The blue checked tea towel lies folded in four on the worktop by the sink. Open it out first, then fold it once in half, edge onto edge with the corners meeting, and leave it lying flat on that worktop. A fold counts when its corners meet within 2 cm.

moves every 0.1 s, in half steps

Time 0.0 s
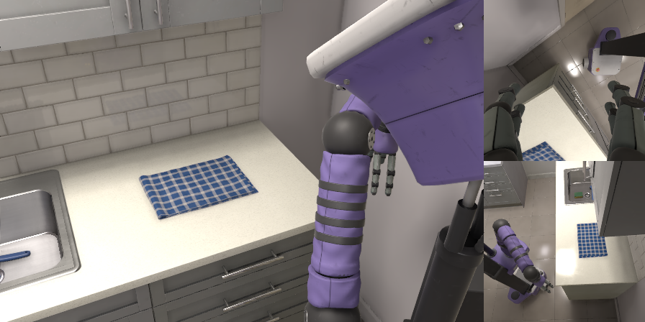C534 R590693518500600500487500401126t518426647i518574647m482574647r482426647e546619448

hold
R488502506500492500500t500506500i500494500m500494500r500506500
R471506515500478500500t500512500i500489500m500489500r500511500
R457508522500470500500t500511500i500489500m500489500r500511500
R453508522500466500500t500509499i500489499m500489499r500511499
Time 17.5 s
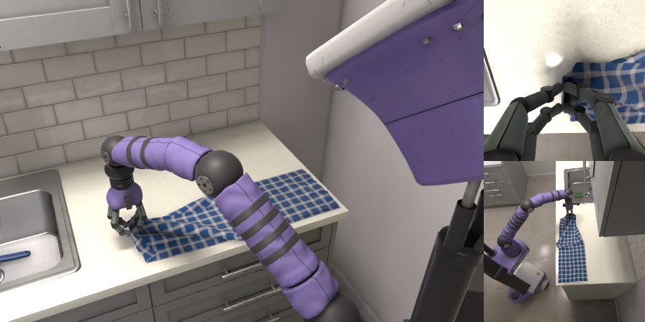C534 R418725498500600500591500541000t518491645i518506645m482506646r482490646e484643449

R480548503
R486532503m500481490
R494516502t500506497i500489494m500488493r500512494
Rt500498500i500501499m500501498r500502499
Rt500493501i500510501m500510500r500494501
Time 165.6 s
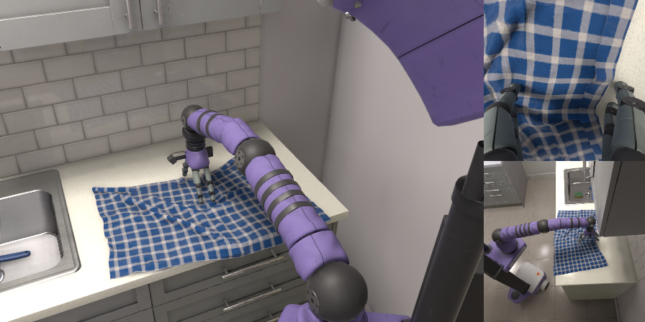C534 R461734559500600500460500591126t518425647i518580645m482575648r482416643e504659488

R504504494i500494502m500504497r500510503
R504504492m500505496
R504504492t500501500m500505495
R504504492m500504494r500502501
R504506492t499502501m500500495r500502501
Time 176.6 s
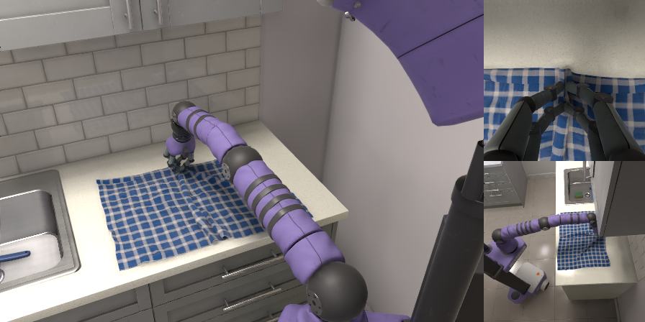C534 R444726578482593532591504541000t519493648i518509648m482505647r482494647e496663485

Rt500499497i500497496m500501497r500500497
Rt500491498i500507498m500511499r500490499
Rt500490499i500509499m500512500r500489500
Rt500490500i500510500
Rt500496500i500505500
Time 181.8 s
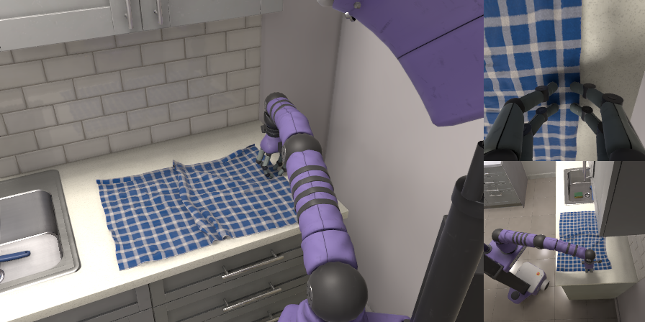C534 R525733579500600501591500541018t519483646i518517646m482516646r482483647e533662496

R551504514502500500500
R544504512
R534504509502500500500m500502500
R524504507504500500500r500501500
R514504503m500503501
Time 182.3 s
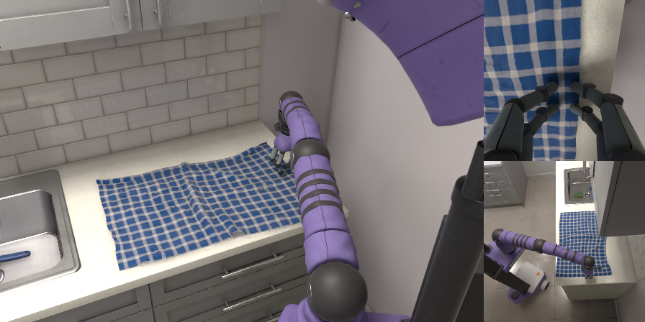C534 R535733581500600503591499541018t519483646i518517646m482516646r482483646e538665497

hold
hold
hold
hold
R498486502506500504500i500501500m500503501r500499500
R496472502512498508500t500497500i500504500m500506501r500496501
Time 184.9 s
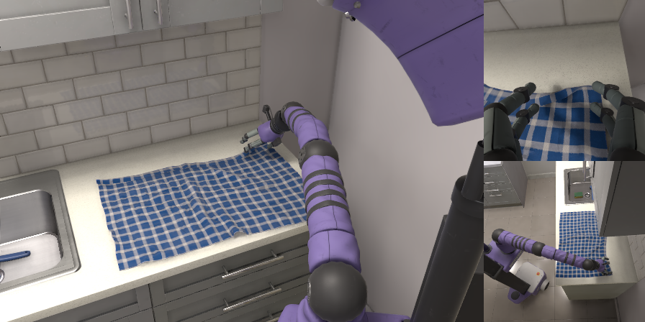C534 R510727611458576551585513550083t519450647i518549647m482550647r482451647e543666497

R494504508506500502500
R489508516512500504500
R485510521516500507500
R483508525518500509500
R479506523518500507500
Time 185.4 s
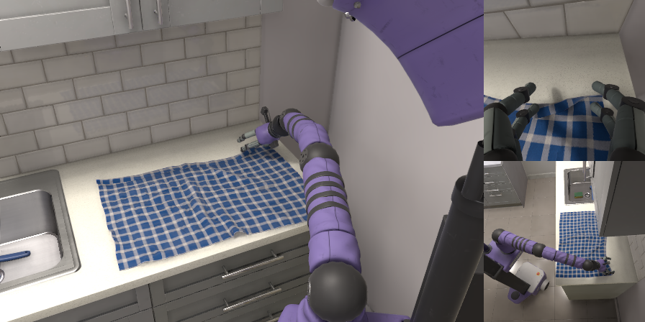C534 R507728615455567559585512552083t519450647i518549647m482550647r482451647e544670497

R475502517514500507500
R472498503504498506500
R470498491496496502500
R467498481492496500500
R469496477490494500500
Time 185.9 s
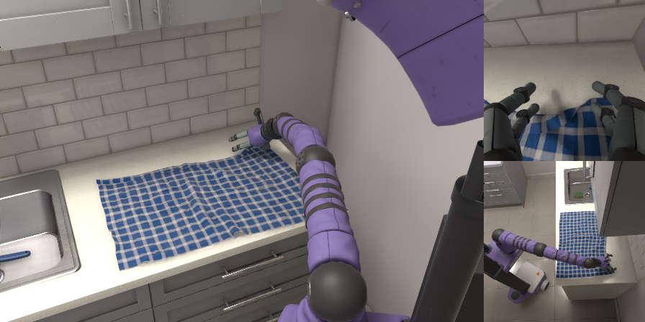C534 R499728615451564559583513554083t519450647i518549647m482550647r482451647e542671498

R471496477488494500500
R471498479488494500500
R469496477490494500500
R471496477490496500500
R471496479490496500500
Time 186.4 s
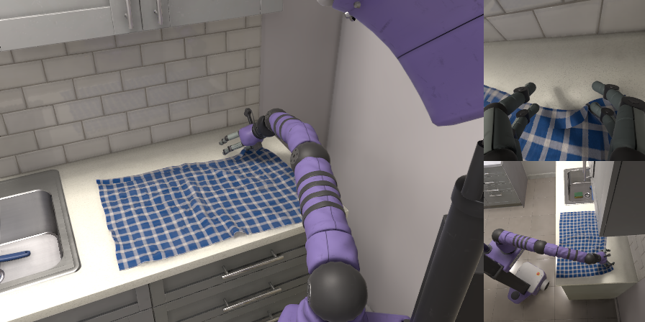C534 R491727609448570550580519556083t519450647i518549647m482550647r482451647e538668497

R469500481490496500500
R467500481492498498500
R467500481492500498500
R465498481492498498500
R467498483494498498500
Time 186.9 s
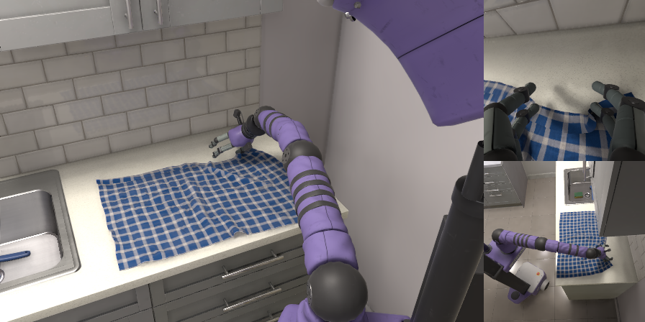C534 R482728604448574543579523556083t519450647i518549647m482550647r482451647e532667497

R472498487494500498500
R478498489496500498500
R488500494
hold
R500500500
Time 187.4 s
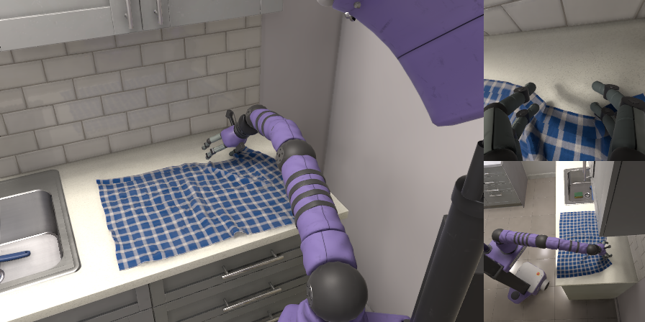C534 R477727601449576541580524556083t519450647i518549647m482550647r482451647e529665496

hold
R500498500
R502488502500500502500
R506476506
R512468508502500502500
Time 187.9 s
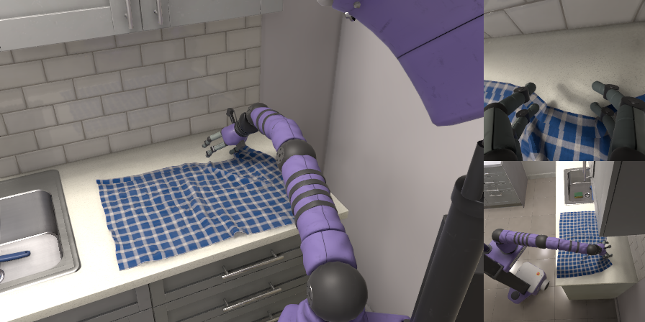C534 R477725602448575541579524556083t519450647i518549647m482550647r482451647e529666496

R520464507504502498500
R532466509502506492500
R542470506500508488500
R544478498493508486500
R544478488489508484500
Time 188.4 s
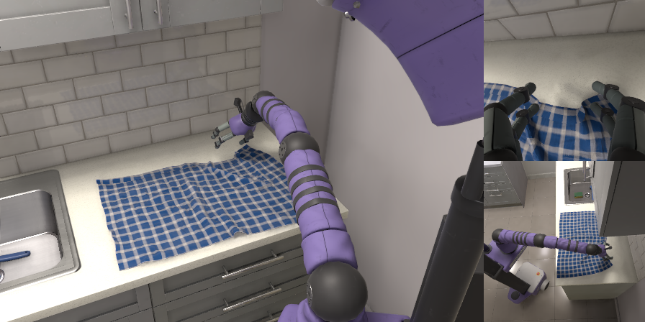C534 R487717603456579543584519552083t519450647i518549647m482550647r482451647e531660495

R533484481487508482500
R523488475487506482500
R517492477487502486500
R513494483490500492500
R508498492
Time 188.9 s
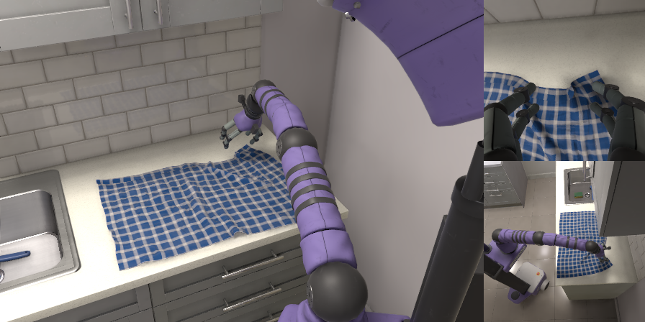C534 R494714598469588535588513546083t519450647i518550647m482550647r482451647e529656494

R502498496
hold
hold
R498508510508500504500
R497516520518502507500
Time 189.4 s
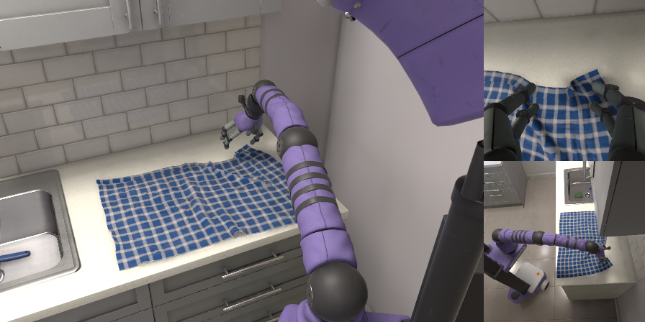C534 R494715598468587537587512547083t519450647i518550647m482550647r482451647e529654494

R499520524524502511500
R499520528526500513500
R497522528528500513500
R497526528528500513500
R499526526528500513500
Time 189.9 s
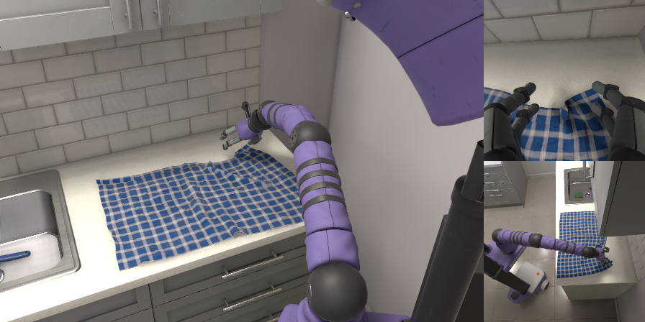C534 R493720606459571557586510549083t519450647i518550647m482550647r482451647e537651493

R499528524526500511500
R499530518518502507500
R498530512
R498524508
R500516502
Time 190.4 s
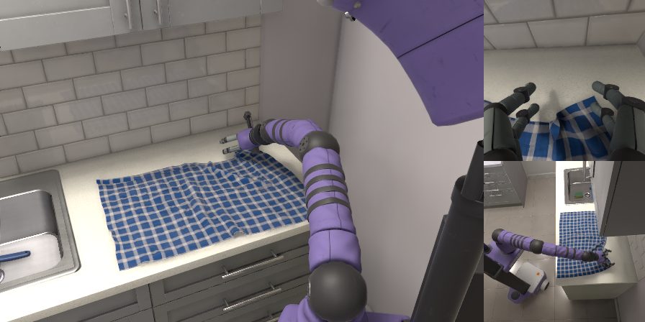C534 R492728611456561566586509550083t519450647i518550647m482550647r482451647e543659496

R500508500
hold
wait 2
R500500498
hold
R500500500
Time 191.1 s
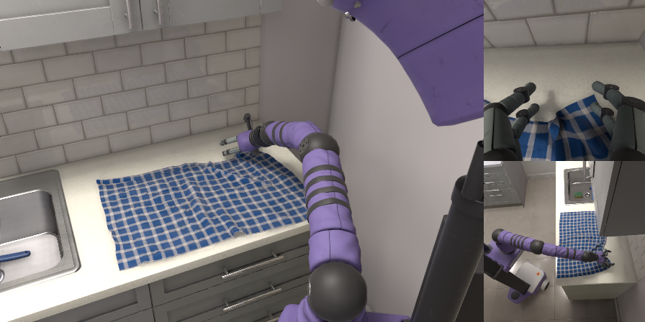C534 R492729611456561566586509550083t519450647i518550647m482550647r482451647e543660496

R500502500
R504502502
R512502508
R522502513
R529502515
R533502517m500502500
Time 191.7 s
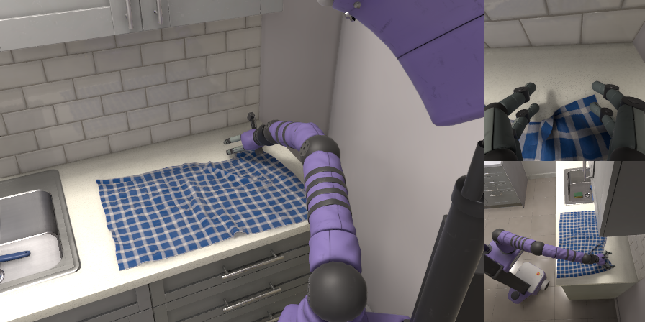C534 R496729614456561566586508550083t519450647i518550647m482548647r482451647e544663496

R537502521
R537502521m500503500
R535502519
R531502517m500504500
R524502513
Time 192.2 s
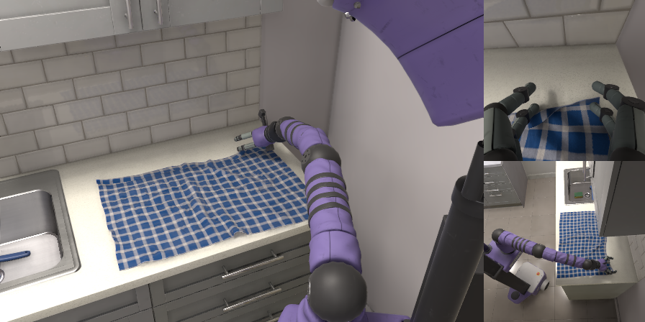C534 R506729619456561566586508550084t519450647i518550647m482549647r482451647e545671498

R516502509
Rm500504500
hold
hold
R496494498504508488500m500504499
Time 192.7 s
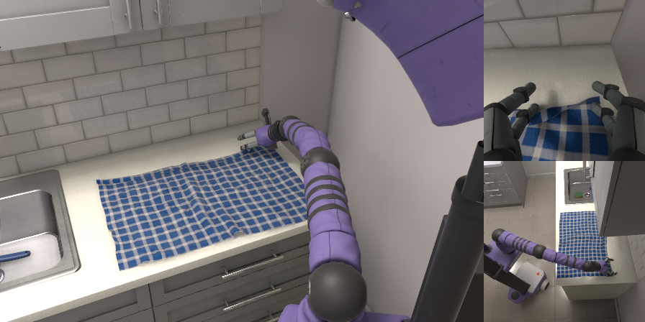C534 R508729620456561566586508550084t519450647i518550647m482550647r482451647e545673498

R494490498507516476500
R492486496507520472500m500501500
R496486496507520472500t500503500i500497500m500497500r500502500
R496476496505518476500t500509500i500491500m500490501r500508500
R494466490501514482500t500512500i500488500m500487500r500512500
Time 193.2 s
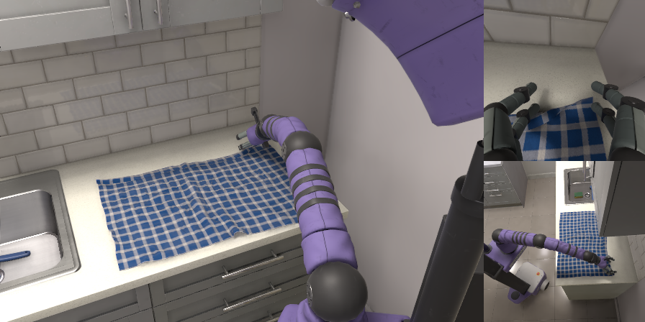C534 R507726619483564575592484535078t519453647i518547647m482550646r482453647e530658495

R483452477492506490500i500488500m500488500r500512500
R474444457484500497500t500505500i500488500m500488500r500512500
R464452435478498501500t500507500i500488500m500488500r500512500
R451468418476498501500t500511500i500488500m500488500r500512500
R447478412474498501500t500512500i500495500m500488500r500505500
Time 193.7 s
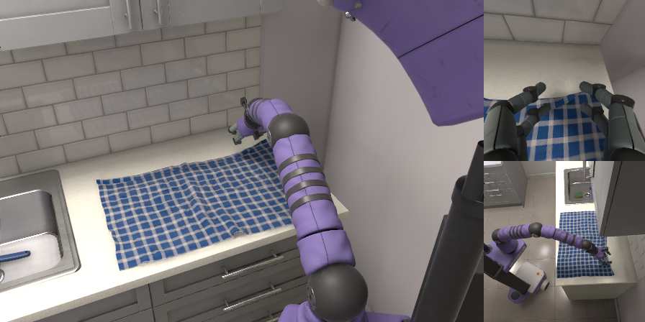C534 R499714605486574565592486536045t519467647i518529647m482531647r482471647e521640487

R447482410474498501500t500507500i500495500m500495500r500506500
R447486410474498499500t500505500i500497500m500495500
R447488408474498499500t500503499i500495499m500496499r500506499
R447488408474498499500t500507498i500489497m500489497r500511497
R447486410474498499500t500502499i500498499m500498499r500503499
